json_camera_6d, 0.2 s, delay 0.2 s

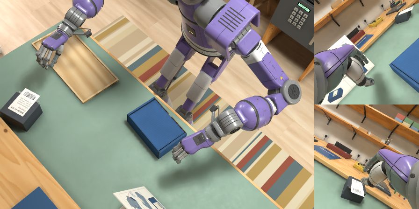R -430 -158 1464, -36 87 35, -39 20 -90, 20, tips 15 30 124, 21 64 125, 4 65 125, -13 65 122. L 98 177 1361, -26 55 79, 87 -22 44, 51, tips 15 -14 125, 21 -80 125, 4 -80 125, -13 -81 121. Base. Camera 2167, 7 -49 -87
{"right": {"position": [-0.430, -0.158, 1.464], "rotation": [0.846, 0.460, -0.270, -0.394, 0.197, -0.897], "gripper": 0.020, "thumb": [0.015, 0.030, 0.124], "index": [0.021, 0.064, 0.125], "middle": [0.004, 0.065, 0.125], "ring": [-0.013, 0.065, 0.122]}, "left": {"position": [0.098, 0.177, 1.361], "rotation": [-0.418, -0.805, 0.422, 0.871, -0.223, 0.438], "gripper": 0.051, "thumb": [0.015, -0.014, 0.125], "index": [0.021, -0.080, 0.125], "middle": [0.004, -0.080, 0.125], "ring": [-0.013, -0.081, 0.121]}, "base": [0.000, 0.000, 0.000]}

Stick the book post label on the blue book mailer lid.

{"right": {"position": [-0.476, -0.143, 1.464], "rotation": [0.871, 0.439, -0.222, -0.242, -0.012, -0.970], "gripper": 0.019, "thumb": [0.015, 0.029, 0.124], "index": [0.021, 0.064, 0.126], "middle": [0.004, 0.065, 0.125], "ring": [-0.013, 0.065, 0.122]}, "left": {"position": [0.098, 0.177, 1.362], "rotation": [-0.418, -0.805, 0.422, 0.871, -0.223, 0.437], "gripper": 0.052, "thumb": [0.015, -0.013, 0.125], "index": [0.021, -0.080, 0.125], "middle": [0.004, -0.080, 0.125], "ring": [-0.013, -0.081, 0.121]}, "base": [0.000, 0.000, 0.000]}
